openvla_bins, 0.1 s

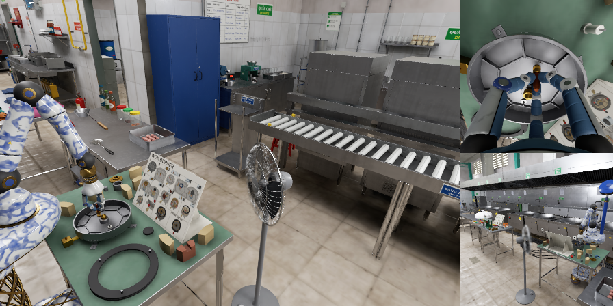R -633 261 1247, -1 91 42, 81 -24 54, 5, tips 0 -10 146, 10 6 147, -9 5 146. Base. Camera 880, 3 -90 -44

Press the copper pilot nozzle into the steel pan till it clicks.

128 128 128 128 128 128 32 128 128 128 127 128 127 129 128 127 128 128 128
